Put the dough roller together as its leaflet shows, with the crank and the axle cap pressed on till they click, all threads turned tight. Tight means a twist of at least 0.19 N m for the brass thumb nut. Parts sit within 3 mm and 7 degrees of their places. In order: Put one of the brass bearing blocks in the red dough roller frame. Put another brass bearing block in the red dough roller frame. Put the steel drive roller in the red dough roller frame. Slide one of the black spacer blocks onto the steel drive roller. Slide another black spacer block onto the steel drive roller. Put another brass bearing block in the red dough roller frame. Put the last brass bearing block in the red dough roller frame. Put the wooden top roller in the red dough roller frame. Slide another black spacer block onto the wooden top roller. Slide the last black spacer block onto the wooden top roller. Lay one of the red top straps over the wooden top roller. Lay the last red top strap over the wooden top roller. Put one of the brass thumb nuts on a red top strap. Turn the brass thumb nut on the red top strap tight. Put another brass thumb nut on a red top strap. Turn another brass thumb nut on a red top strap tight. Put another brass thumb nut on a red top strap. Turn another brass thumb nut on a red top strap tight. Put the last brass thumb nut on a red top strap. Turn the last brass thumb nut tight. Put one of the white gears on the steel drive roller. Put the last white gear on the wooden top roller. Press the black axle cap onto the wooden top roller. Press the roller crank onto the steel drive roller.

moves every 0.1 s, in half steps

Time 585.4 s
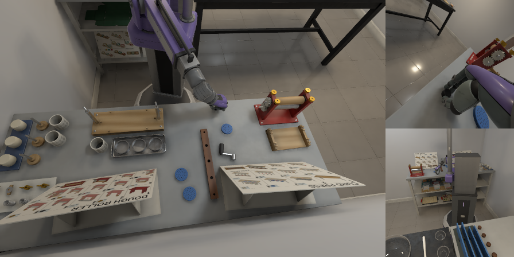C565 R539708378500600500595500533014t515533622i524563623m506562623r492531576l482531568e502652386

Rt502521491i498488497m499487495r500499496l502499496
Rt503524489i498488496m499487494r500499496l501499496
Ri498488496m500487494r500499496l501499496
Rt503524489i498487496r500499496l501499496
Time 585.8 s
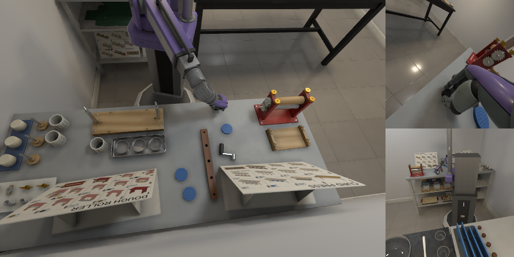C565 R539708378500600500595500533013t516534622i524563623m506561623r492530572l483530563e502652386

R500496500t502525488m500486493r500499496l501500497
R502480502502502498500i497486496r500499496l501500498
R510464503503504494500t502526488m499485493r500499496l500501498
R529456510508512487500t502526487i497485495r500500496
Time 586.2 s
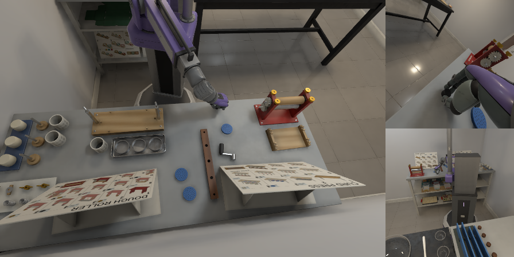C565 R540704378501600501595498531013t516534622i524563623m507562623r492528568l484530559e502649386

R552456517515520476500t502527487m499484492l500501499
R571456524525528467500t503529486i498484495r500500497l500501499
R580458523531534462500t504532484i497483495m498482491r500500497
R580458521538536459500
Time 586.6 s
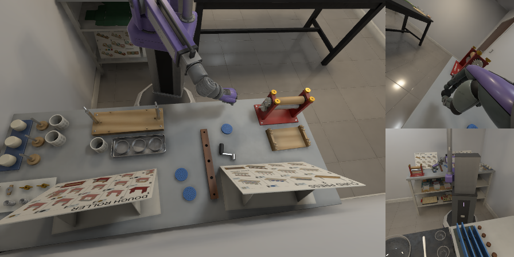C565 R555695382523596514596475512013t516534622i524562623m506561623r492528565l483531557e504649389

R576456516540540457500r500501498
R568458507544540460500t503530484i497482494
R558460502546540462500i497479493m502487493
R549462495547540466500
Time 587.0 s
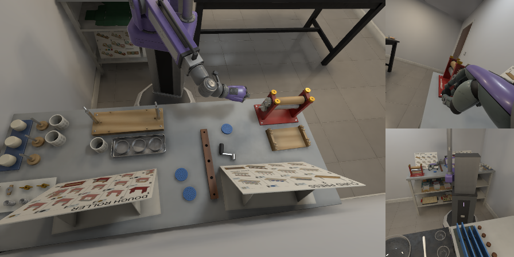C565 R571686385554579530584452475010t517536621i523565623m503558621r492529564l483531556e506655393

R540464489549540466500
R531468482551540469500t500528485
R523476479552538471500
R518480474554538471500
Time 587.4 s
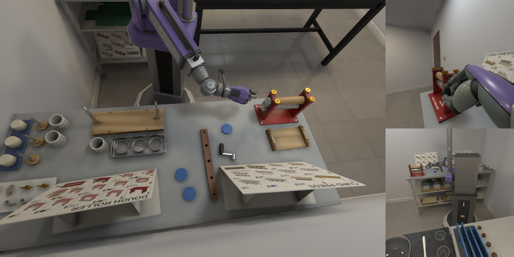C565 R579678381578552536561452437010t516536621i524564623m503558621r492529564l483531556e508660398

R512488471554536473500
R506494469556536473500
R502502470556536475500
R500508472553532479500
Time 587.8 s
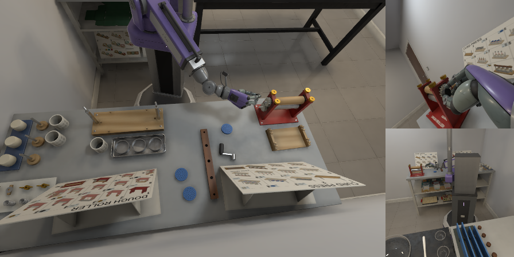C565 R581676376592526530538470412011t515536621i524564623m503559622r492529564l483531556e510666402

R500514474551528481500m502485492
R501516478545524484500
R506516485536520489500
R513514492525514491500
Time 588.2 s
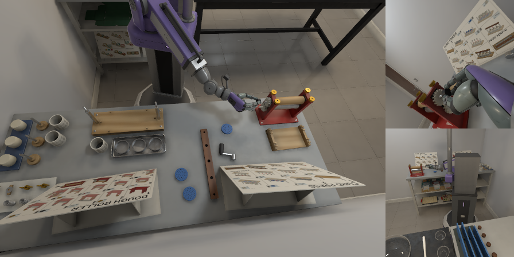C565 R583679370599504516516502401011t515536621i524563623m503559622r492529564l483531556e513670406

R517510496517510494500
R512504500
hold
hold
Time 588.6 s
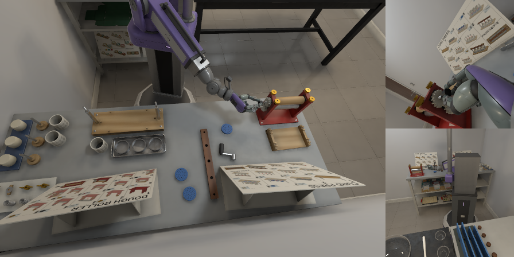C565 R585680369599500512512509401011t515536621i524563623m503559622r492529564l483531556e516671407

R498498500500500500500t501528485i496479492
R498498500
hold
R502498502500502498500
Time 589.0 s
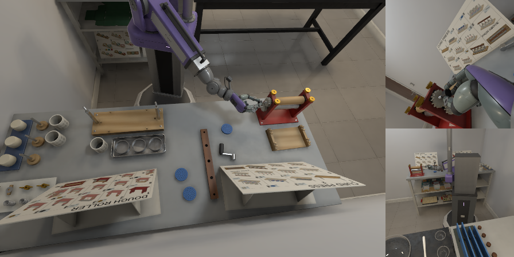C565 R585680369599500512512509401011t512535621i523562622m503559622r492529564l483531556e516671407

R511500506501502492500
R515500508501502492500
R513500506t506530486i497482494m502483492
R508498503
